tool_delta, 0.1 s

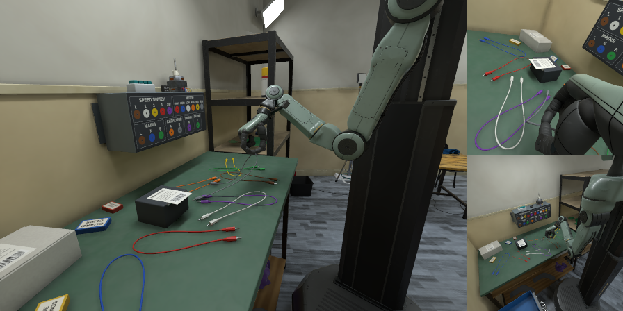R 73 227 781, 7 97 -25, -95 -1 -31, 0, tips 22 46 129, 25 62 131, 8 54 76, -14 52 68. Base. Camera 1173, -1 28 96, 100 3 0

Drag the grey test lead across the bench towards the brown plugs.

R503464545501500500501t500504498i501496497m500500500r500500500 B500500500
